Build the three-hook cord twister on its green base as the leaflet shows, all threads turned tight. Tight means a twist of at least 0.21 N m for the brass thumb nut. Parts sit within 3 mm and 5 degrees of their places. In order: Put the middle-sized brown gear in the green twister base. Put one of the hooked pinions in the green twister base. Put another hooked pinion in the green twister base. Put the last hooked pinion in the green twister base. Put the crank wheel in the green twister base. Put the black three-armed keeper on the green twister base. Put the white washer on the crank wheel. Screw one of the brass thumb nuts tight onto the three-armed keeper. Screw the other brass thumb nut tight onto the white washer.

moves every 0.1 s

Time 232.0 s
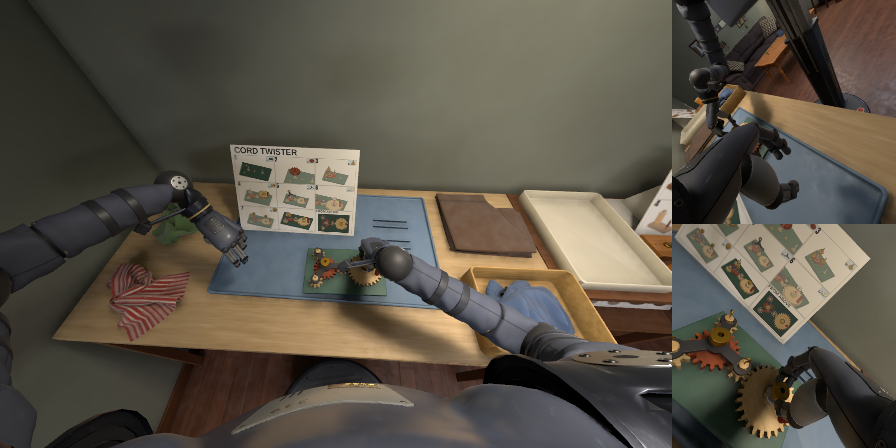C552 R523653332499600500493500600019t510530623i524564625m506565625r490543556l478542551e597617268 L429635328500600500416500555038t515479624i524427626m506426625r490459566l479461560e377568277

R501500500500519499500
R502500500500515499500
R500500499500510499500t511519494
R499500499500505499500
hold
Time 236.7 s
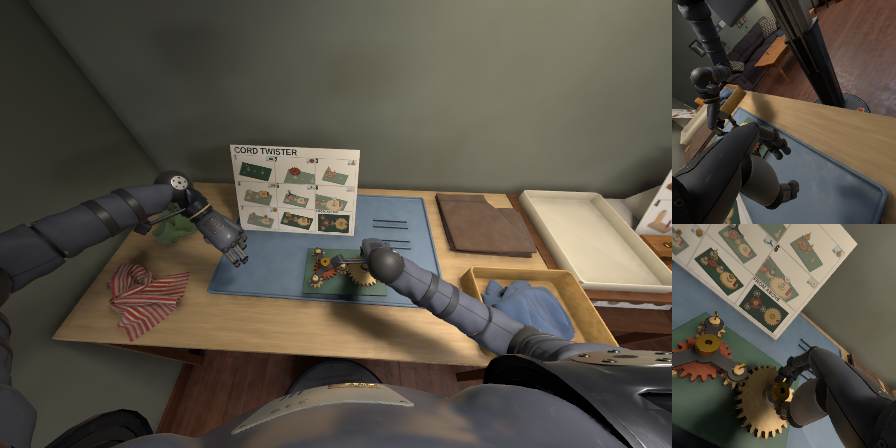C552 R524653332500600500506500600019t510530624i525563625m507565625r490543556l478542551e592620267 L429635328500600500416500555038t515479624i524427626m506426625r490459566l479461560e377568277

R502500499500503500500
R501500499500503500500
R499500499499502500500m499488495
R498500499499502500500
hold
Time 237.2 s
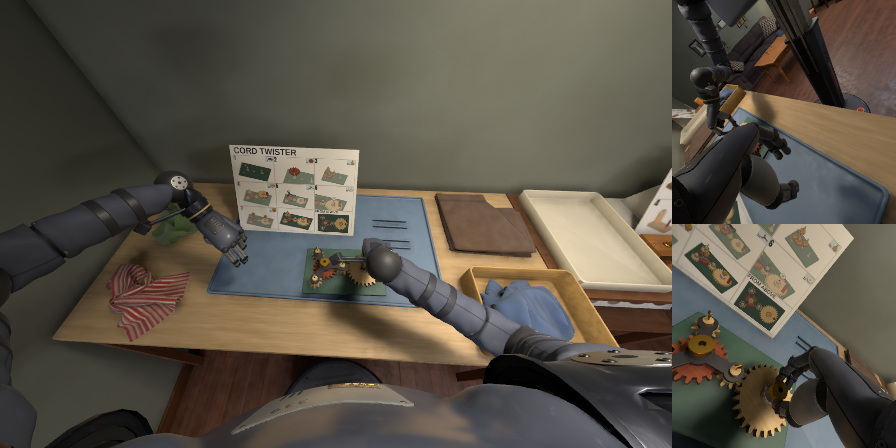C552 R524653332501600500510500600018t513530624i523564626m506561624r490543556l478542551e590621267 L428635328500600500416500555038t515479624i524427626m506426625r490459566l479461560e377568277

R498500499500502500500t512527489m499491496
hold
R498500499500501500500
R498500499500501500500
R498500499500501501500t513528489
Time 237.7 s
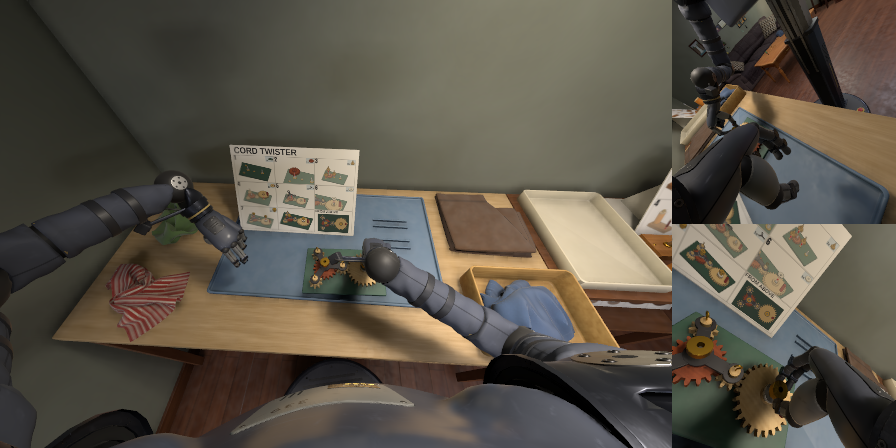C552 R524653332501600500512500599018t513530624i524565626m505561624r490543556l478542551e590621267 L428635328500600500416500555038t515479624i524427626m506426625r490459566l479461560e377568277

R498500499500501501500
hold
hold
Rt507514496i499490497m500496498
R498500500500499500500t500499500i500499500m500499500
R498500500500495500500t500498500i500501500m500501500
